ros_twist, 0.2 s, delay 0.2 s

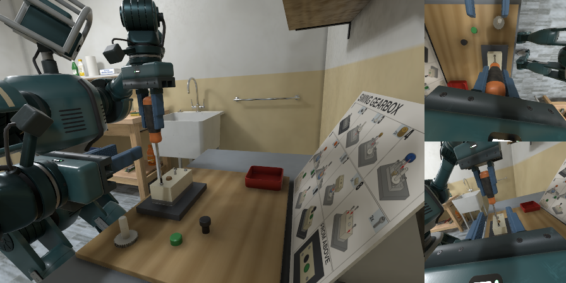R 410 -261 1050, 17 98 0, 98 -17 -1, 46. L 417 -149 1081, -1 -1 -100, -92 39 1, 29. Base. Camera 641 -580 1159, -20 94 -26, 98 20 -6

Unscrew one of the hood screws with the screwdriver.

right_twist: {linear: {x: 0.000, y: 0.000, z: 0.000}, angular: {x: 0.00, y: 0.00, z: 0.00}}
right_gripper: {position: 0.046}
left_twist: {linear: {x: -0.005, y: 0.004, z: 0.030}, angular: {x: -0.02, y: -0.01, z: -1.65}}
left_gripper: {position: 0.001}
cmd_vel: {linear: {x: 0.000, y: 0.000}, angular: {z: 0.00}}
